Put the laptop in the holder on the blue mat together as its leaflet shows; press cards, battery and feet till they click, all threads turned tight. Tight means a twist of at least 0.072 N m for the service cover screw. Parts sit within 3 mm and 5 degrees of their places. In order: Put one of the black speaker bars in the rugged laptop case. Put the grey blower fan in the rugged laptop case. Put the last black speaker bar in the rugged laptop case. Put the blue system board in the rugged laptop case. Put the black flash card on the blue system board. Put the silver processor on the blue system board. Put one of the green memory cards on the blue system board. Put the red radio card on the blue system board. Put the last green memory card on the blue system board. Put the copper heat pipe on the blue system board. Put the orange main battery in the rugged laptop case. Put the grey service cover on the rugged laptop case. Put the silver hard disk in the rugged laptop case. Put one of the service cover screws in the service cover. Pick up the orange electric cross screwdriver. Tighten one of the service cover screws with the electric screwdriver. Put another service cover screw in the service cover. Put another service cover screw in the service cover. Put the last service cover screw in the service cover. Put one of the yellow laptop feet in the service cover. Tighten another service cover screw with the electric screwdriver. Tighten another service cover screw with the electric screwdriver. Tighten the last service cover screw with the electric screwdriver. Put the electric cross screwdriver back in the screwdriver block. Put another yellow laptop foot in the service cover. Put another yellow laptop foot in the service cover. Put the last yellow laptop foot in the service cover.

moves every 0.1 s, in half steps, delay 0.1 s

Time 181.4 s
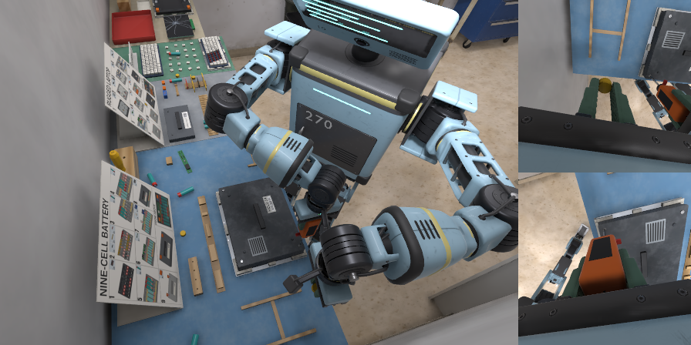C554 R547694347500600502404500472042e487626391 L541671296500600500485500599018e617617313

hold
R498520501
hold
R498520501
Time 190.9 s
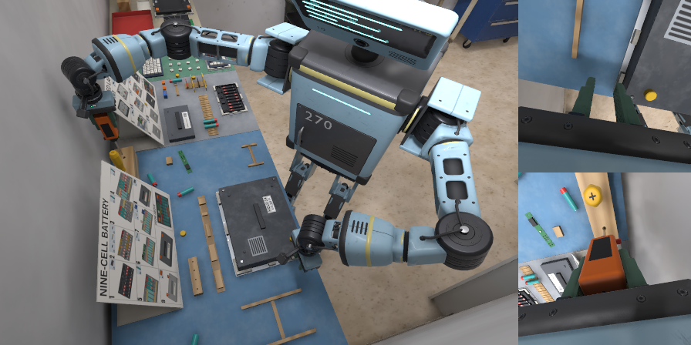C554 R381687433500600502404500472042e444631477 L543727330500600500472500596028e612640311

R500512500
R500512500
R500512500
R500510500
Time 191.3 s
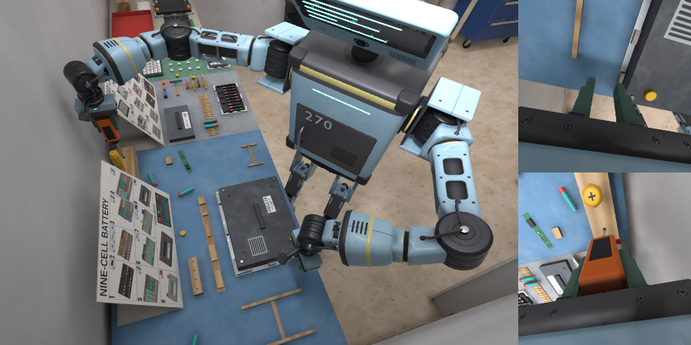C554 R381690433500600502404500472042e444632477 L543727331500600500472500596028e612640311

R501510502
hold
R500500500
hold
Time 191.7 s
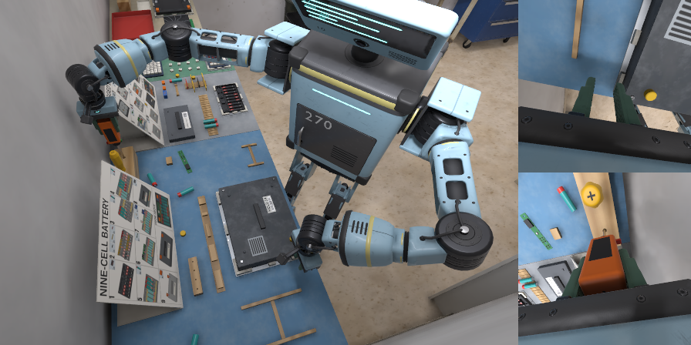C554 R381692433500600502404500472042e444633477 L543727330500600500472500596028e612640311

hold
R500508500
R500520500
R500526500501498502500
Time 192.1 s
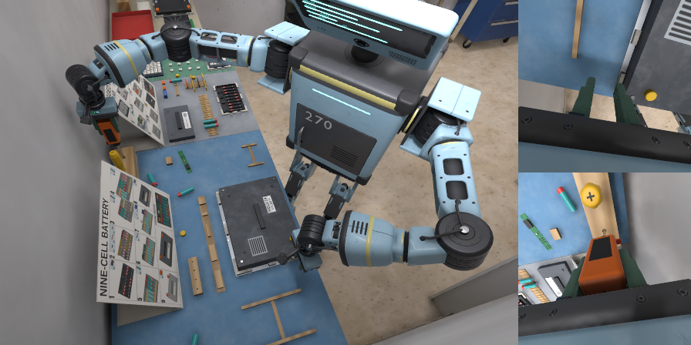C554 R381693433500600502404500472042e444633477 L543727330500600500472500596028e612640311

R500530500
R501528502500500500500
R500528500
R500528500
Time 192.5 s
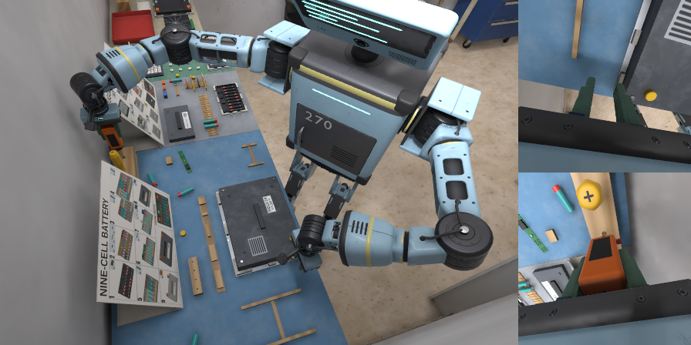C554 R381700433499600503404500472042e443635477 L543727331500600500472500596028e612640311

R500526500
R500518500
R500512500500500500520
R500506500
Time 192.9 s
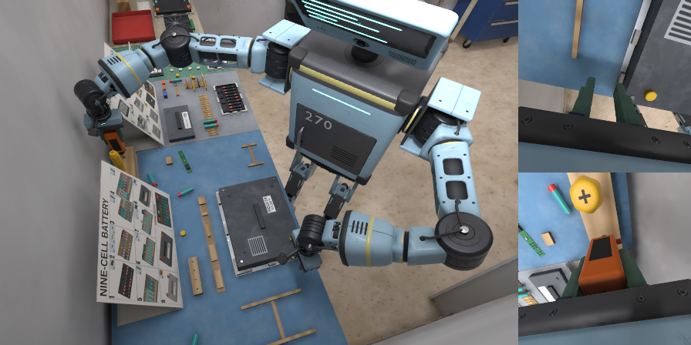C554 R381706433499600503404500472042e443637476 L543727331500600500472500596028e612640311

hold
hold
R500494500
R500462500
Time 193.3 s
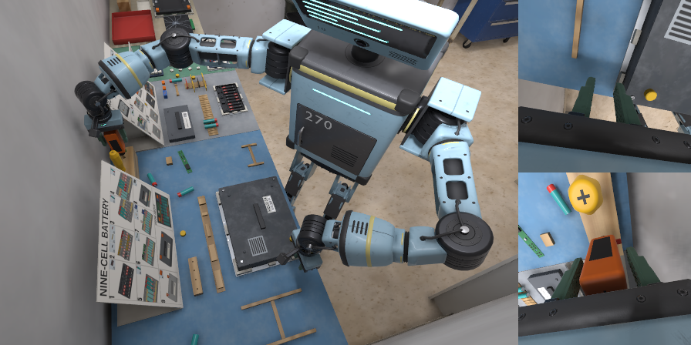C554 R381706433499600502404500472062e443637475 L543727330500600500472500596028e612640311

R500428500
R500412500
R502410503e504466509
R505400525
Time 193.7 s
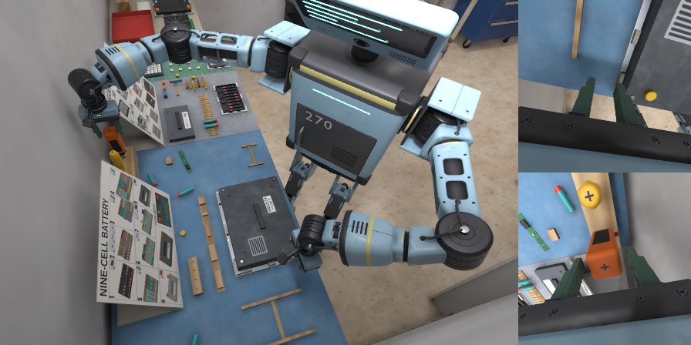C554 R381693433499600502404500472062e444633477 L543727331500600500472500596028e612640311

R507396546
R508426543
R507466527
R502490511
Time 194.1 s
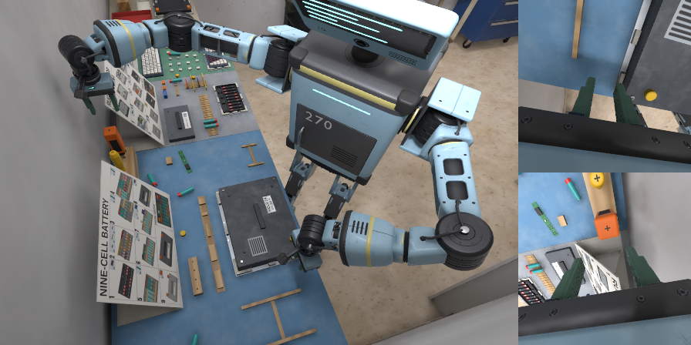C554 R383673441499600502404500472062e445628484 L543727331500600500472500596028e612640311

hold
hold
hold
R500500500 B500500499
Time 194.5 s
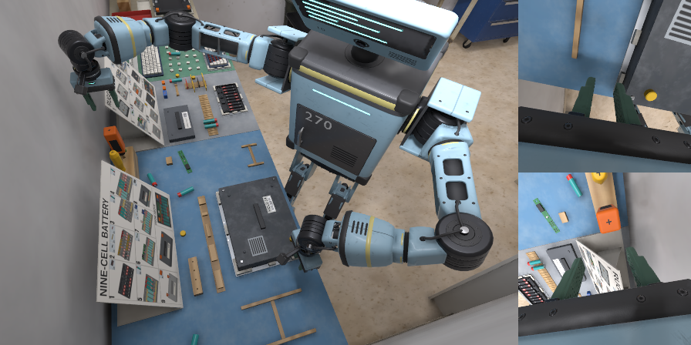C554 R383672442499600502404500471062e446628485 L543727330500600500472500596028e612640311

B501499493
B504496483
B507494471
B509491459
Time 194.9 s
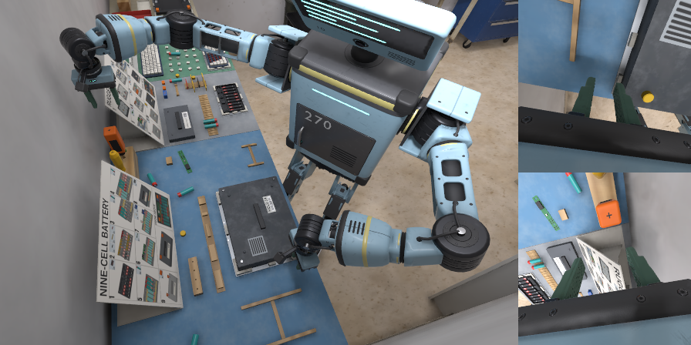C554 R383671446499600503404500474062e446628488 L540727331500600500475499597028e609640310

B510489449
B512487440
B514485433
B515484428
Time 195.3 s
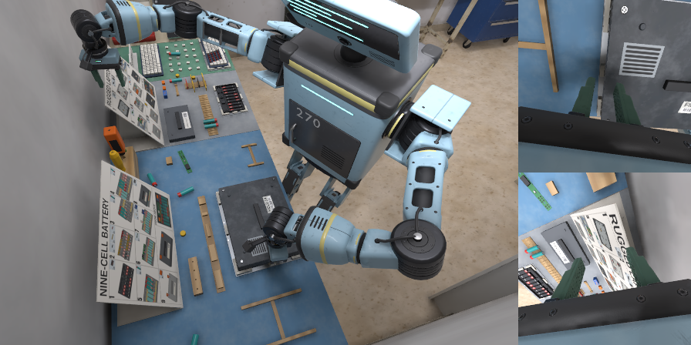C554 R380672475500600503401500489062e449628506 L519727338500600501489499599028e583640307

B515484426
B515483425
B515483426
B514484429
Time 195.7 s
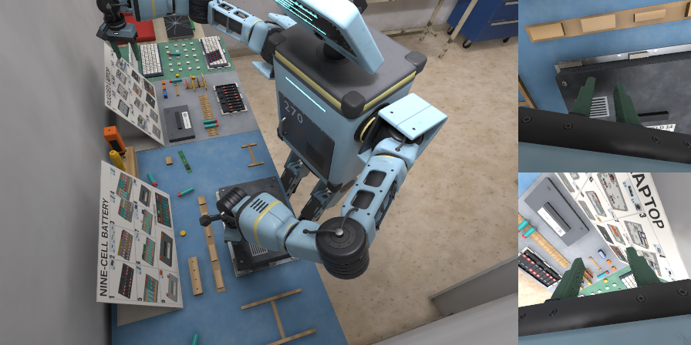C554 R385672518501600502401500511062e460628533 L489727353500600501512499599028e545640308

B513486435
B512488442
B510490450
B508492460
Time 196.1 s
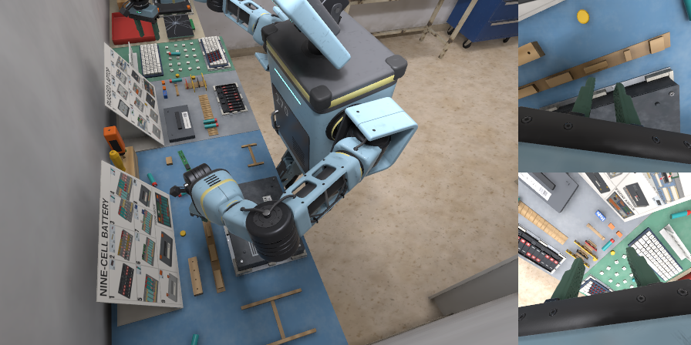C554 R398672555501600502405500531062e474628555 L466727372500600500532500595028e512640317

B506494472
B504496484
hold
hold
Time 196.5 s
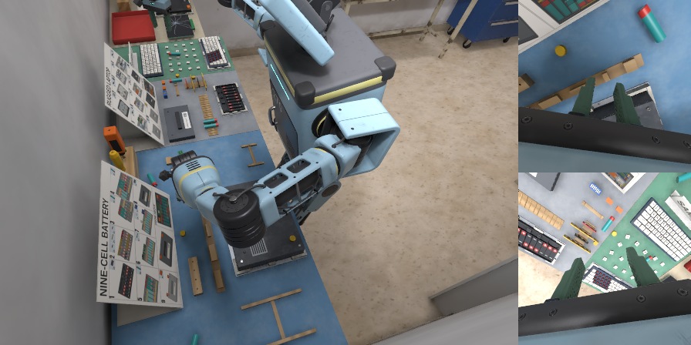C554 R406672571501600502408500540062e482628563 L457727382500600500541500591028e498640323

hold
hold
hold
R516542511500518500476 L485506473500472500510
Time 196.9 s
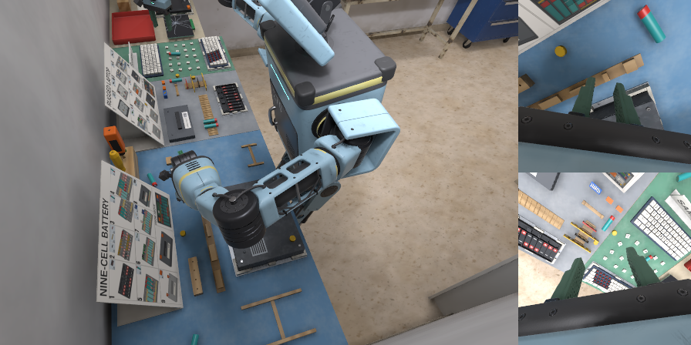C554 R407672571501600502408500540062e482628563 L458727382500600500541500591028e498640323

R532586521499536502500 L469512446500444500500
R542610528498546501500 L464518436500436500500
R544614529498550501500 L463520438500438500500
R545620531499552502500 L468536442500442500500e505518495
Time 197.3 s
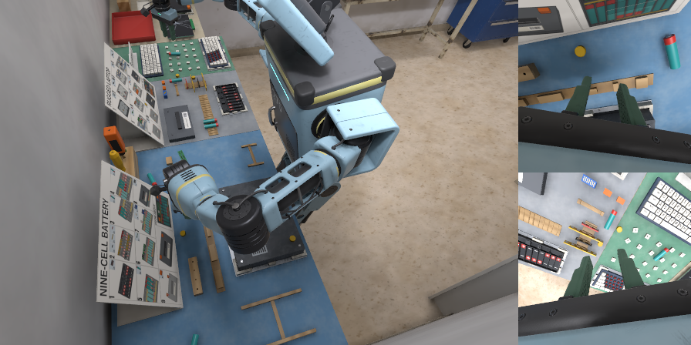C554 R412687575501600501420500560038e488633568 L452729373500600500509500600038e500642320

R545620531499552502500 L472546451498450499500
R544618529499550502500 L483538471498470499500
R540618528499546504500 L495526488500490500500
R535612524499538504500 L499512498
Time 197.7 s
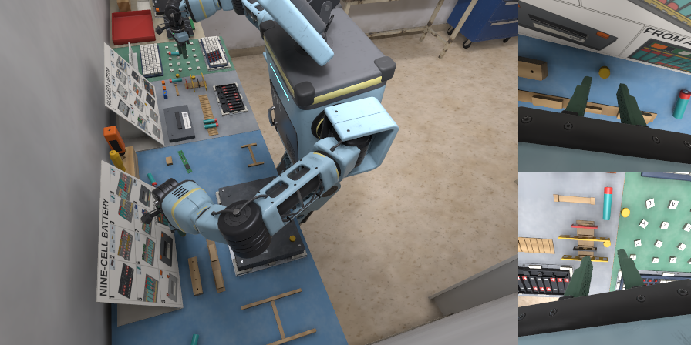C554 R421714581501600501449500586038e494638571 L446737363501600500473501596038e501647320

R530600519499532502500 L500504500
R518568511500520500500
R507538506
hold
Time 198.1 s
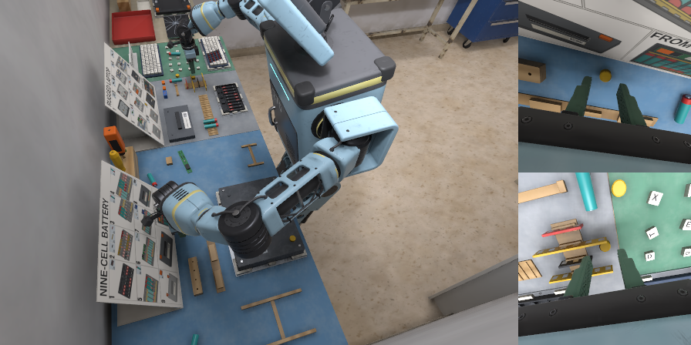C554 R428735586501600500472500596038e493642570 L446739363501600500473500596038e501648320

R500504500499500502500
R500500500
hold
hold
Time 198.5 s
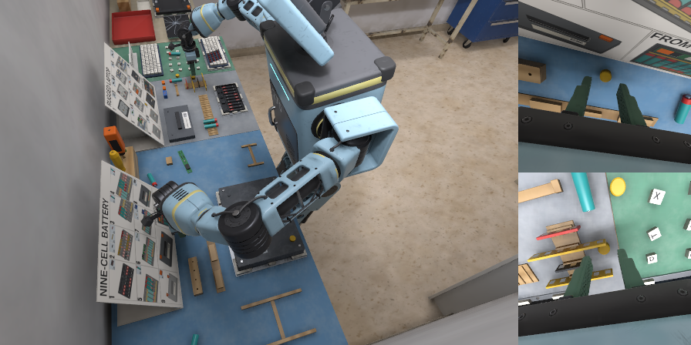C554 R428737586500600500472500596038e492643570 L446739362501600500473500596038e501648320

hold
R499500498
hold
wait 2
R501518502500500500492e485502494 L498518501
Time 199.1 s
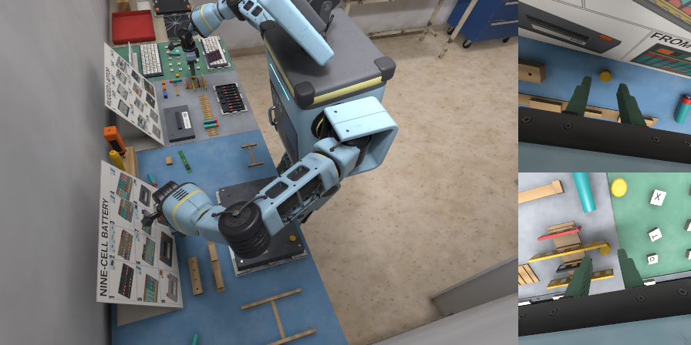C554 R427737585500600500472500596038e492643570 L446739362501600500473500596038e501648320

R500534506 L498534501
R498540506500500500500 L499542502
R501538502 L498538501499500502500
R500524500 L500524500
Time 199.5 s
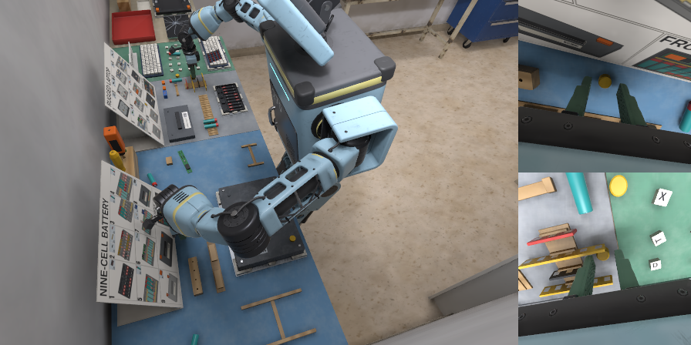C554 R427743586500600500472500596030e488645568 L446745363501600500473500596038e500651322

R500508500500500500470 L501508498500500500462
L500500500
hold
hold
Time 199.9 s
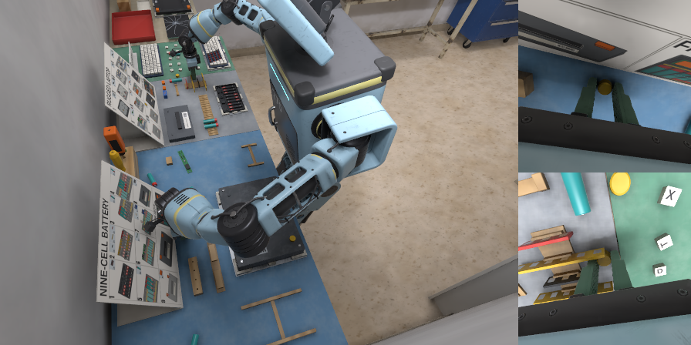C554 R428746586500600500472500596019e487646567 L446748363500600500473500596019e500653323

R500494500 L500496500
R500464500 L500484500
R502434492 L501464498500502500500
R514430458 L502430486500514500500e510454478
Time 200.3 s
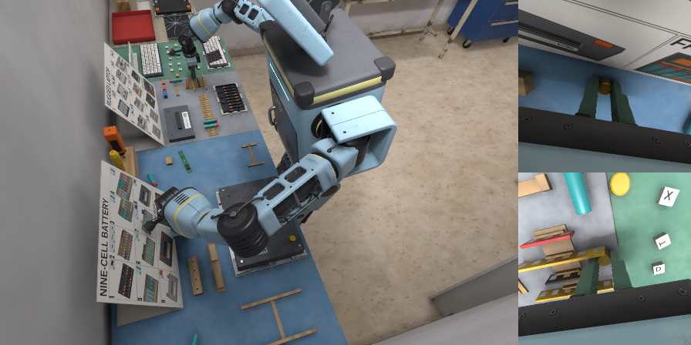C554 R427743586500600500472500596019e489645568 L446747363500600500473500596018e500653323

R524440421 L504404472500530500500e520438466
R531458394 L502418455500548500500e527448464
R538478378498500499500 L503452443501564498500e528472466
R540490370 L501474436501572498500e529486471
